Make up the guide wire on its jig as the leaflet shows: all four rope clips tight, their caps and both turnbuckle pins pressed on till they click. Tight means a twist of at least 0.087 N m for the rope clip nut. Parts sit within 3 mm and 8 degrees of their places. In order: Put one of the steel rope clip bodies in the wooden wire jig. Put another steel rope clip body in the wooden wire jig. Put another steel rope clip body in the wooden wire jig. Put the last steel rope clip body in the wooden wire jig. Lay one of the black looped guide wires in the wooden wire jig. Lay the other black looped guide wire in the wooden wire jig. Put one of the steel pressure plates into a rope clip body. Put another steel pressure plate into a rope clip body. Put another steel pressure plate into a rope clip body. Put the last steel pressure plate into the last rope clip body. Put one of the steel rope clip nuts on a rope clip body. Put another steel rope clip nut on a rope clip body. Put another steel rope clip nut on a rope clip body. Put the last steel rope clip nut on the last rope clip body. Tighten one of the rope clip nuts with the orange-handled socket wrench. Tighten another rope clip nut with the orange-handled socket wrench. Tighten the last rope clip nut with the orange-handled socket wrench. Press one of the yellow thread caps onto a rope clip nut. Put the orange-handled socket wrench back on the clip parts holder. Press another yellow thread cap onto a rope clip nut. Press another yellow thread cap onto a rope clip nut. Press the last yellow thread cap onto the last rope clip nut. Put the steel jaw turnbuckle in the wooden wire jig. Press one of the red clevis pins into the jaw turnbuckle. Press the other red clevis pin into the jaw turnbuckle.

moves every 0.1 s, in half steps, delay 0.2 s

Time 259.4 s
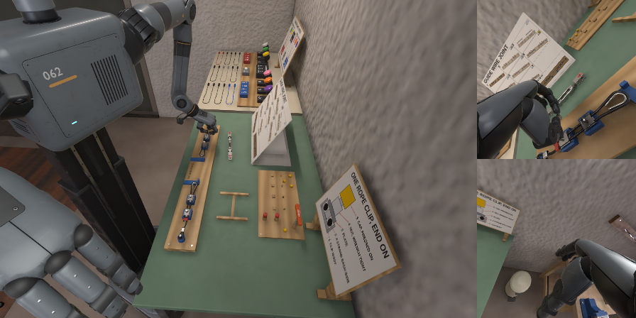C543 R458566274500600500588500452096t517487622i529606623m506607625r482607621e382589272 L464678488505598519400504506000t517466608i525446609m506456568r487459560e447549504

L490518525
L494520513502502501500
L498512503
hold
L500500500
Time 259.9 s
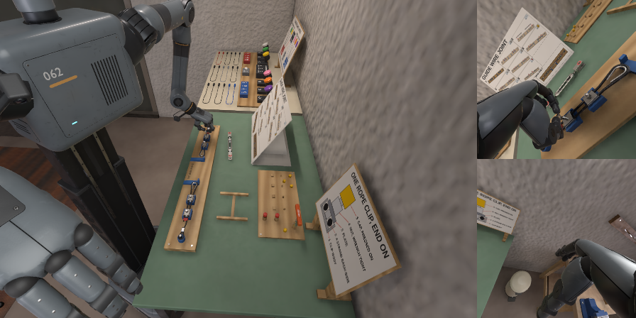C543 R458566274500600500588500452096t517487622i529606623m506607625r482607621e382589272 L461683494505598519401504510000t517466608i525446609m506456568r487459560e445552505

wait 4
L500500500
L503502499
L503504499
L502504501
L500504500i500502500
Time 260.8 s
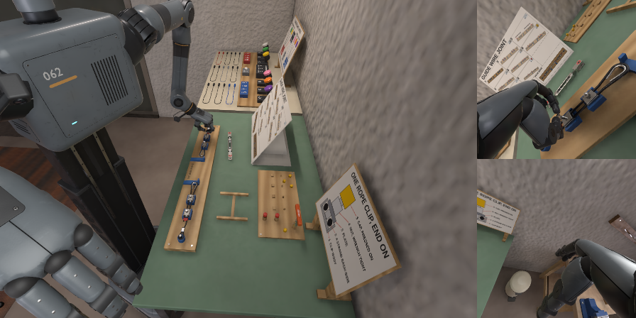C543 R458566274500600500588500452096t517487622i529606623m506607625r482607621e382589272 L461683494505598520401503510000t517466608i525446609m506456568r487459560e445552505

L500504500
hold
L500502500
L500502500
L500502500
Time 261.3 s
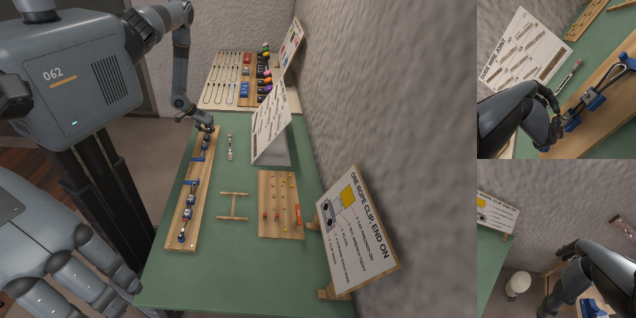C543 R458566274500600500588500452096t517487622i529606623m506607625r482607621e382589272 L461684494505598520401503510000t517466607i525446610m506456568r487459560e445553505

L500504500
L500506500
L500506500
L500508500
L500508500
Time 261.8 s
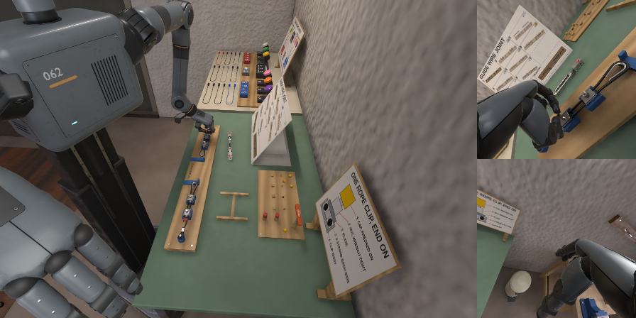C543 R458566274500600500588500452096t517487622i529606623m506607625r482607621e382589272 L461685494505598520401503510000t517466607i525446610m506456568r487459560e444554505

L500508500
L500506500
L500500500
hold
hold
